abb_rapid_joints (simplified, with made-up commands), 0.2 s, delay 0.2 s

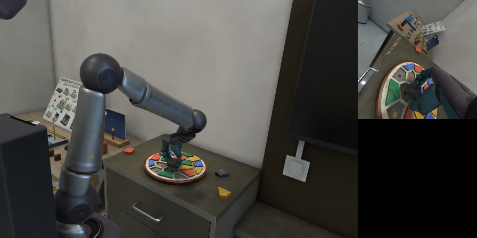R joints 30 13 3 106 44 65 -120, 464 -68 59, 16 -3 -99, 35 94 3, 43, tips 15 17 124, 24 74 125, 7 75 126, -10 42 56, -22 42 51. Torso joints 533. Base. Camera -351 -512 548, 84 44 -32, 48 -87 6
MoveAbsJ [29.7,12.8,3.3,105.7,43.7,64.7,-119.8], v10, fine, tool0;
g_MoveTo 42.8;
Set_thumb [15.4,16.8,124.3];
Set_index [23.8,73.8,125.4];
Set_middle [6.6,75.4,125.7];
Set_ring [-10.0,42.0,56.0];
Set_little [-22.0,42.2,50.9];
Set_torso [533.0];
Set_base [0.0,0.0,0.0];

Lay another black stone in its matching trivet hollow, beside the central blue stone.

MoveAbsJ [29.9,12.7,3.3,107.6,43.3,65.2,-122.6], v40, fine, tool0;
g_MoveTo 28.4;
Set_thumb [16.3,31.3,122.1];
Set_index [22.5,66.7,124.3];
Set_middle [6.0,68.1,124.1];
Set_ring [-10.2,42.2,55.9];
Set_little [-21.5,41.7,51.2];
